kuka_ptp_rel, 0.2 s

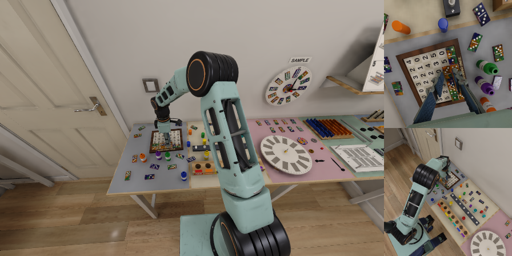R joints -13 43 21 92 -18 48 -53, 507 251 887, -1 0 -100, -100 -7 1, 29. Torso joints 361. Base. Head -3 45. Camera 1 131 1500, 71 -4 -71, -5 -100 0

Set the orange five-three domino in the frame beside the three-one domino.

PTP_REL {A1 0.39, A2 -1.16, A3 0.41, A4 0.01, A5 0.39, A6 1.12, A7 -0.34}
